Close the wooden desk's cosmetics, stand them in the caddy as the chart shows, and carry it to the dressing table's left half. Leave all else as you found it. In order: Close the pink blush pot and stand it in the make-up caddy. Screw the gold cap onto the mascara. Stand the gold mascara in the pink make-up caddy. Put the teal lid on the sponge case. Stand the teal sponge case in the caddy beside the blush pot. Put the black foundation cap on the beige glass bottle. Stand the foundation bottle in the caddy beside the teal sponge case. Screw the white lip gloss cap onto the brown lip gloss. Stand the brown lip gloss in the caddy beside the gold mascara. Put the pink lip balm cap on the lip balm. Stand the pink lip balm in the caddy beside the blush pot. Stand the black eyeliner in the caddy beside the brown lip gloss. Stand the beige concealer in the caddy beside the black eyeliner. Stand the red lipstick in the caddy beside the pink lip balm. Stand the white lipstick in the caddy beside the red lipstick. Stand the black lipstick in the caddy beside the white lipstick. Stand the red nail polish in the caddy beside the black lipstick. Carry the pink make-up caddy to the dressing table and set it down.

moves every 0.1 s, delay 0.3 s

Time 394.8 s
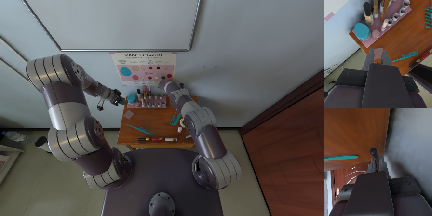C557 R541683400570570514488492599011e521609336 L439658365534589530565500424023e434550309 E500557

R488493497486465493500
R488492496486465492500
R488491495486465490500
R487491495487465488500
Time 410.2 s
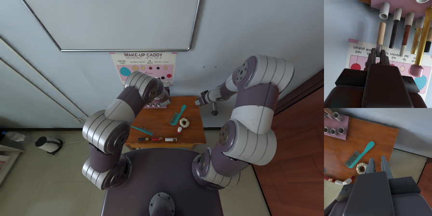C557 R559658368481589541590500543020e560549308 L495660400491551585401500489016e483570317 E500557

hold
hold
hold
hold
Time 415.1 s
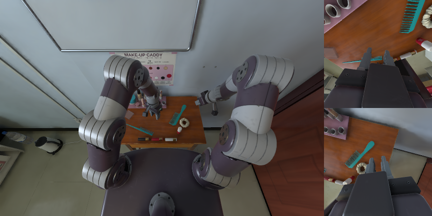C557 R559658368480589541590500543020e560549309 L487674346506599490583490445040e473556318 E500557

L497502478486465493503
L497503479486465493500
L497504480486464493500
L497505480486464493500
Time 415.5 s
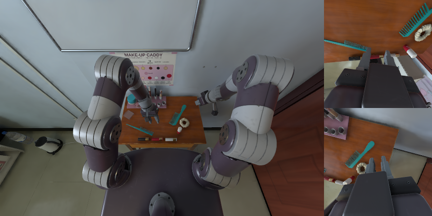C557 R559658368480589541590500543020e560549309 L486675336528594480596473507043e464557320 E500557

L497506480485465493500
L497507480484466493500
L497508481484466493500
L496509481484466493500
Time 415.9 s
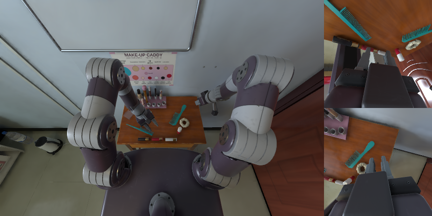C557 R559658368480589541590500543020e560549309 L486677327548586481574472561043e456560321 E500557

L496510481483466493500e476522508
L496511481483466492500e474525509
L496511484485469493500
L497506490491481496500
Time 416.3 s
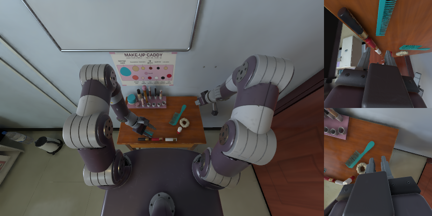C557 R559658368480589541590500543020e560549309 L484681319564576490530487594043e447568324 E500557

L499501496497493498500
hold
hold
L500500499
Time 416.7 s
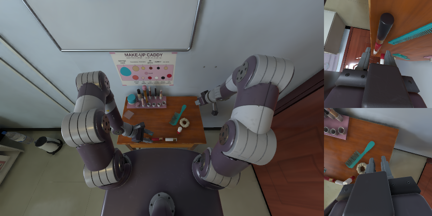C557 R559658368481589541590500543020e560549309 L484684314571570500500500600043e440575325 E500557

hold
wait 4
L501499499
hold
hold
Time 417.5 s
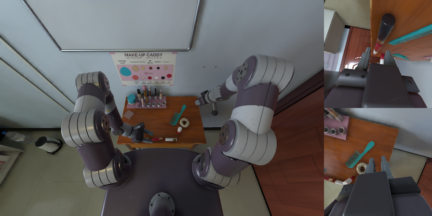C557 R559658368481589541590500543020e560549309 L484684314571570500499500600043e439576325 E500557

hold
L506505499500500501500
L513511499
L514512499
L511511499
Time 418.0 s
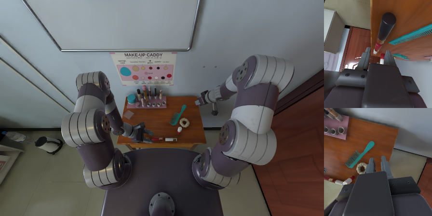C557 R559658368481589541590500543020e560549309 L484684314571570500499500600043e440575325 E500557

L508508499
L506505499
L504504499
L504503499
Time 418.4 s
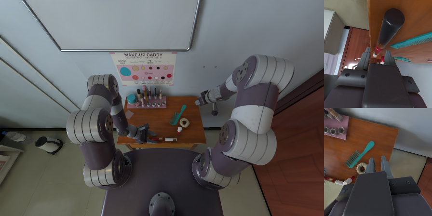C557 R559658368481589541590500543020e560549309 L489690314571571500500500600043e447581328 E500557

L502502499
L502502500500500500460
L502502500500500500460
L501502499501500500461
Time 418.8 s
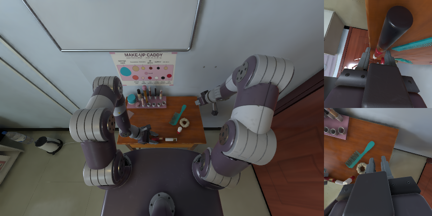C557 R559658368481589541590500543020e560549309 L491691314571571500500500600043e449583328 E500557

L501502499
hold
hold
hold
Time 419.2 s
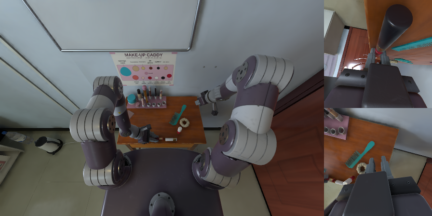C557 R559658368481589541590500543020e560549309 L491691314571571500500500600018e449583328 E500557

hold
L501489500501500501500
L500477502502501503500
L497478512506506508500
L494486523510511514500
L491491531513514519500
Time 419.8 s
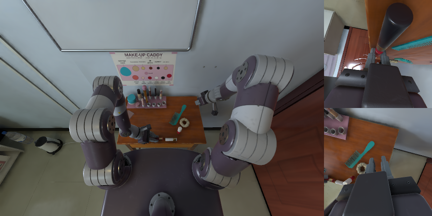C557 R559658368481589541590500543020e560549308 L491688315570572501500499600018e451576325 E500557

L490493535514514521500
L489494537515514522500
L489494537516515523500
L489493537516515523500
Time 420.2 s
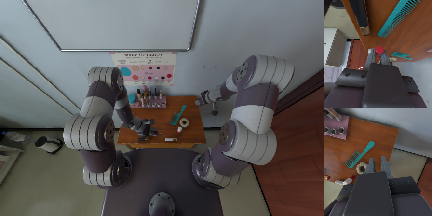C557 R559658368481589541590500543020e560549309 L488683326552585503518486597018e458563319 E500557

L489493537516515522500
L489492538516515522500
L489492539516515522500
L489491539516515523500
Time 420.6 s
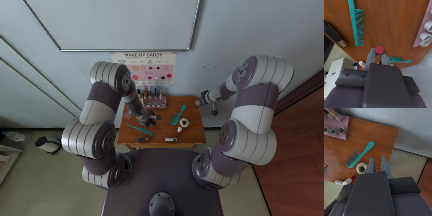C557 R559658368481589541590500543020e560549309 L483680342523596515546476585018e466558314 E500557

L489490538516515523500
L489490538516515522500
Re500500501 L490490539516515522500e505521494
L490490539516515522500
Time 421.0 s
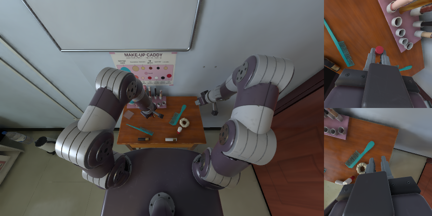C557 R559658368481589541590500543020e560549309 L479678357500595532569477568018e469560309 E500557

L491491536515515521500
L494499525511511515500
L496508513507506509500
L498508505
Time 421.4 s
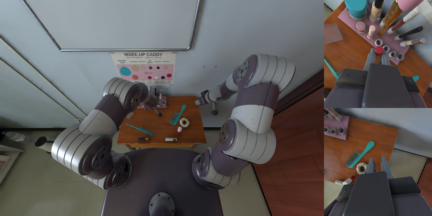C557 R559658368481589541590500543020e560548309 L475673374480582554588490546018e471568307 E500557

hold
hold
hold
hold
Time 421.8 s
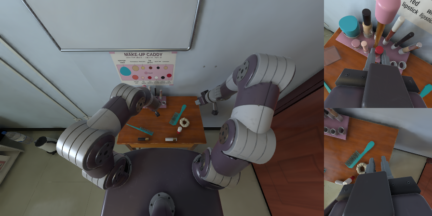C557 R559658368481589541590500543020e560548309 L473674382475571565593500536018e473575309 E500557

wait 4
L498499499
hold
hold
hold
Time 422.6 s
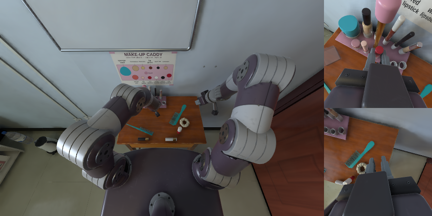C557 R559658368480589541590500543020e560548309 L473675382475571565593500536018e473575309 E500557

L498501499501500500500
L497503499502500501500
L498504499
L499506499
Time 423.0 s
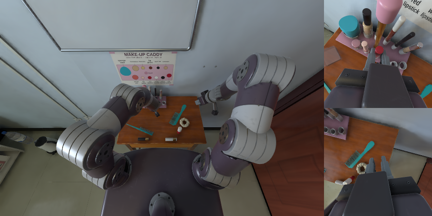C557 R559658368480589541590500543020e560548309 L473675382475571566593500536018e472575309 E500557

L499507499
L499505499
L499503499
L499501499
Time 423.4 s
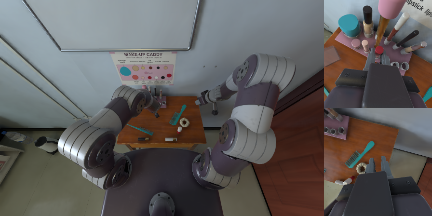C557 R559658368480589541590500543020e560548309 L472677382474570567593500536018e473578310 E500557

hold
L499499499
L499500499
L499505499
L499509499
